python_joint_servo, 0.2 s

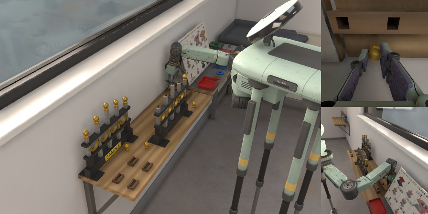R joints 58 92 -81 95 -91 92 -158, 785 -89 52, 14 3 -99, -26 97 0, 22. Torso joints 582. Base. Camera -439 1330 1096, 57 -62 -55, -74 -68 0
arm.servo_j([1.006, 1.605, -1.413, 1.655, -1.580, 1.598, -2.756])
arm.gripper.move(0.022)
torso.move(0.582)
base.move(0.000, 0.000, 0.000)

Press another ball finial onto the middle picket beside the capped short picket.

arm.servo_j([1.008, 1.653, -1.364, 1.697, -1.527, 1.641, -2.698])
arm.gripper.move(0.000)
